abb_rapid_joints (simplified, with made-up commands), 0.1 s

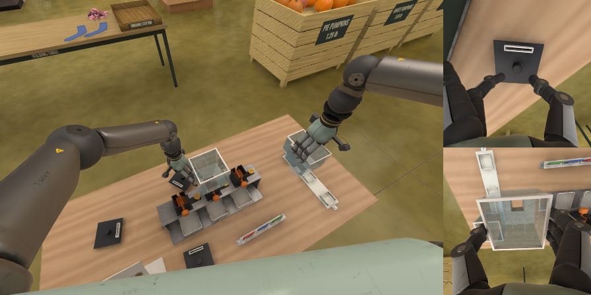R joints 105 63 -117 105 -75 2 20, 488 -390 312, 1 -1 -100, -34 94 -1, 98, tips 0 -60 145, 23 56 147, 0 56 147, -23 55 147. L joints 73 11 -119 54 -54 4 13, 588 133 71, 1 1 -100, 58 81 1, 41, tips 0 30 145, 23 -102 129, 0 -29 146, -23 -99 132. Torso joints 886. Base. Camera 130 -12 864, 59 -7 -80, -12 -99 0
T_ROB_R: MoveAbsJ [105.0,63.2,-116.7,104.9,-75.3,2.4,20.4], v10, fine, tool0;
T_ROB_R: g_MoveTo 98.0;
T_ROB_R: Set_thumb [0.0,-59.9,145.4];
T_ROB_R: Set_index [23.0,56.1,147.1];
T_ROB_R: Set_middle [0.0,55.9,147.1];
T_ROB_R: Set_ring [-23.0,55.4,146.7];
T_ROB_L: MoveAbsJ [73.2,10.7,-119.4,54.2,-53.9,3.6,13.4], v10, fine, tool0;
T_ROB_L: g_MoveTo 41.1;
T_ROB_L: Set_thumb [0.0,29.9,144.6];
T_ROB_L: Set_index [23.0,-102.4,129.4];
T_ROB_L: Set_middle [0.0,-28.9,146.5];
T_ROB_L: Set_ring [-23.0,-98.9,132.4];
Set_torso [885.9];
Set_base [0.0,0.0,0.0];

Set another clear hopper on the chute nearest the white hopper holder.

T_ROB_R: MoveAbsJ [109.2,57.1,-118.2,110.6,-75.3,5.2,31.4], v400, fine, tool0;
T_ROB_R: g_MoveTo 83.1;
T_ROB_R: Set_thumb [0.0,-44.1,146.8];
T_ROB_R: Set_index [23.0,46.5,147.9];
T_ROB_R: Set_middle [0.0,47.3,148.0];
T_ROB_R: Set_ring [-23.0,44.7,147.6];
T_ROB_L: MoveAbsJ [73.1,10.7,-119.4,54.2,-53.8,3.5,13.5], v10, fine, tool0;
T_ROB_L: g_MoveTo 41.7;
T_ROB_L: Set_thumb [0.0,30.2,144.6];
T_ROB_L: Set_index [23.0,-102.4,129.9];
T_ROB_L: Set_ring [-23.0,-102.8,128.7];
Set_base [0.1,0.0,0.0];
